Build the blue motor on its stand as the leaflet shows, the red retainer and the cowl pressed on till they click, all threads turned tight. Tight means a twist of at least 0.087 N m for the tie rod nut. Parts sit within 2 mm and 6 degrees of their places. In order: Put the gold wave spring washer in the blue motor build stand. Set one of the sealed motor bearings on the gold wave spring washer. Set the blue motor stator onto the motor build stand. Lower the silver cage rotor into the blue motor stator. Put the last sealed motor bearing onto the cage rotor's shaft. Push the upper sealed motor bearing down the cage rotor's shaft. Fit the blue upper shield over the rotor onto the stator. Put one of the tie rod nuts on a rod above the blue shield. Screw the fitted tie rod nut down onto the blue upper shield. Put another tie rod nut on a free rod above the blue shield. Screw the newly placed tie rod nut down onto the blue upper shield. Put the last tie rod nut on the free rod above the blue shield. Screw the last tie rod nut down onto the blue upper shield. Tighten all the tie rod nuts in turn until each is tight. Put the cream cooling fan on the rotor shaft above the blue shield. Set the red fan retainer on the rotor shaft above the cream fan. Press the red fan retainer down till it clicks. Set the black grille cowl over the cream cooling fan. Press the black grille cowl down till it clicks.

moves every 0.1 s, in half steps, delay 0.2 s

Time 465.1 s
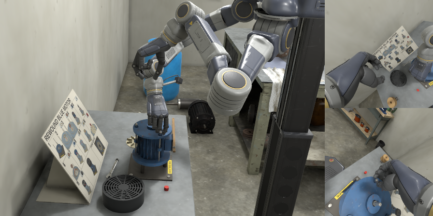C525 R509673565500600500524500403000t507540624i525554624m506544574r490541566l478540559e530603658 L496607537498600499598502481026t515473624i524433625m507433625r490460566l479461559e548588464

hold
Rt508506498i496495497
Rt508507498
Rt509507497i496493497
Rt509508497
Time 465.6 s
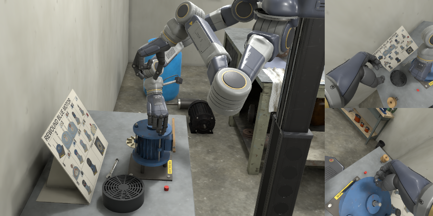C525 R509673565500600500524500403000t509539625i523554625m506544574r490541566l478540559e530603658 L496607537498600499598502481026t515473624i524433625m507433625r490460566l479461559e548588464

Rt508509497i498492497
hold
Rt503499500i499502500
Rt502495500i499505500
Rt501495500i499505500
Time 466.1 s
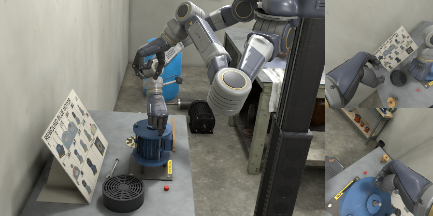C525 R509673565500600500524500403000t516536625i517557625m506544574r490541566l478540559e530603658 L496607537498600499598502481026t515473624i524433625m507433625r490460566l479461559e548588464

Rt496496500i502504500
Rt491500500i508500500
Rt488504500i511497500
Rt489506500i509495500
Rt496507499i503493499
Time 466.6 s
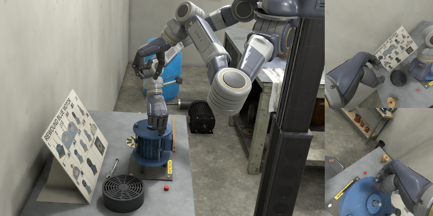C525 R509673565500600500524500403006t514531625i518562625m506544574r490541566l478540559e530603658 L496607537498600499598502481026t515473624i524433625m507433625r490460566l479461559e548588464

Rt503509499i498491498
Rt508510498i495490497
Rt509506499i496493498
hold
Rt508505499i497495498
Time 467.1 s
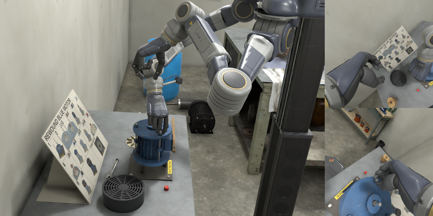C525 R509673565500600500524500403000t507540624i525552624m506544574r490541566l478540559e530603658 L496607537498600499598502481026t515473624i524433625m507433625r490460566l479461559e548588464

Rt508506499
Rt508506498i496495498
Rt509507497i496494497
Rt509508497
Rt509509497i498492497
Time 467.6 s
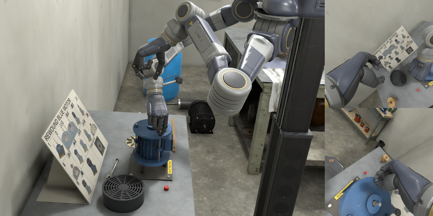C525 R509673565500600500524500403000t509539625i522554625m506544574r490541566l478540559e530603658 L496607537498600499598502481026t515473624i524433625m507433625r490460566l479461559e548588464

hold
Rt503499500i498501500
Rt502496500i499504500
Rt502495500i499505500
Rt499496500i501504500
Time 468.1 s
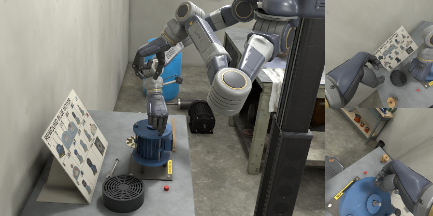C525 R509673565500600500524500403000t517536625i516557625m506544574r490541566l478540559e530603658 L496607537498600499598502481026t515473624i524433625m507433625r490460566l479461559e548588464

Rt493499500i505502500
Rt488503500i510498500
Rt488505500i511495500
Rt493506499i506494499
Rt501508499i500492499
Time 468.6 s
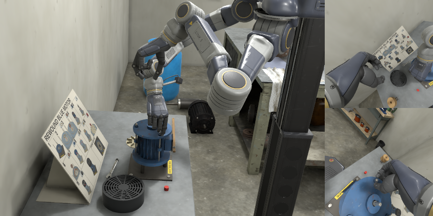C525 R509673565500600500524500403005t512532625i521561625m506544574r490541566l478540559e530603658 L496607537498600499598502481026t515473624i524433625m507433625r490460566l479461559e548588464

Rt507510499i495490498
R502500501t509510499i495490498
Rt508505499i496495498
Rt508505499
Ri497495497
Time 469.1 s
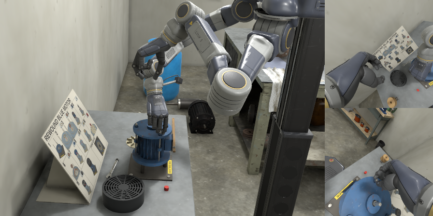C525 R509673565500600500524500403000t508541625i524553625m506544574r490541566l478540559e530603658 L496607537498600499598502481026t515473624i524433625m507433625r490460566l479461559e548588464

Rt509506498i497495497
Rt509507497i497494497
Ri497493497
Rt508509497i497492497
hold
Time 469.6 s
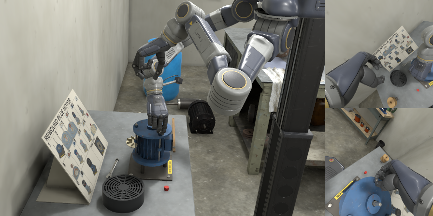C525 R509673565500600500524500403000t511538625i521556625m506544574r490541566l478540559e530603658 L496607537498600499598502481026t515473624i524433625m507433625r490460566l479461559e548588464

Rt506510497
Rt503498499i499503500
Rt502495499i499506500
Rt501495500
Rt496497500i503503500
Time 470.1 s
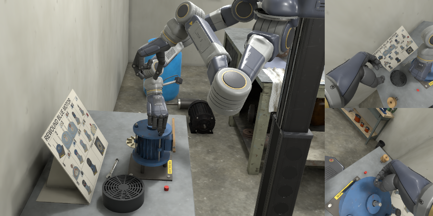C525 R509673565500600500524500403000t517536625i516557625m506544574r490541566l478540559e530603658 L496607537498600499598502481026t515473624i524433625m507433625r490460566l479461559e548588464

Rt490501500i508499500
Rt487505500i511496500
Rt491506500i509494500
Rt498507500i503493500
Rt505509499i497491498
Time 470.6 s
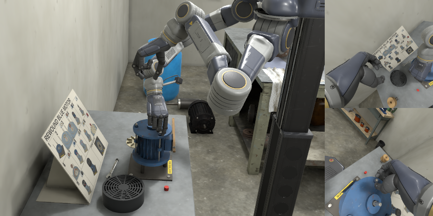C525 R509673565500600500524500403004t509533624i523560625m506544574r490541566l478540559e530603658 L496607537498600499598502481026t515473624i524433625m507433625r490460566l479461559e548588464

Rt508510499i494490497
Rt509506499i496494498
Ri497495498
hold
Rt508506498i497494497
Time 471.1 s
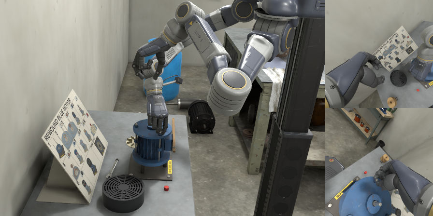C525 R509673565500600500524500403000t508540625i524553625m506544574r490541566l478540559e530603658 L496607537498600499598502481026t515473624i524433625m507433625r490460566l479461559e548588464

Rt508506497i496494497
Rt509507497
Ri497493497
Rt508509497i498492497
hold
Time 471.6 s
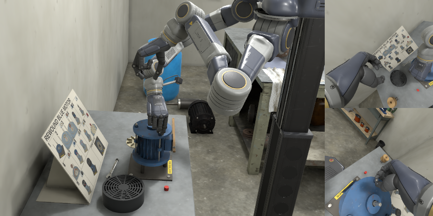C525 R509673565500600500524500403000t512537624i520556625m506544574r490541566l478540559e530603658 L496607537498600499598502481026t515473624i524433625m507433625r490460566l479461559e548588464

Rt503499500i498502500
Rt502496500i498505500
Rt502495500i499505500
Rt498496500i501504500
Rt492499500i507501500
